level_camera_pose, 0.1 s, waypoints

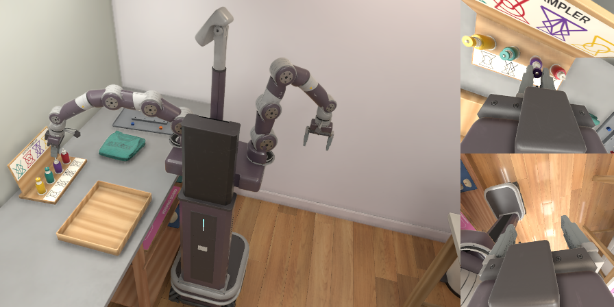R 473 1035 1379, 0 100 0, 97 0 -24, 94. L -757 1179 1391, -27 96 -1, -3 0 100, 19. Base. Camera 1316, 4 63 78, 100 -7 0
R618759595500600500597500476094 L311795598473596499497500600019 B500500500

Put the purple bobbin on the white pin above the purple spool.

L310795597473596498495501600013
